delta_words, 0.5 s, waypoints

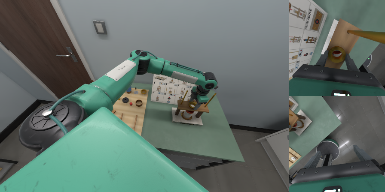R 511 320 68, 0 100 0, 78 0 -62, 110. L 334 553 402, 0 100 -1, 11 -1 -99, 57. Base. Head 38 49. Camera 1468, 0 76 66, 100 0 0

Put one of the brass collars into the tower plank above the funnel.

R right 0 tipaway 0 L right 0 tipaway 0 open 14 B500500500
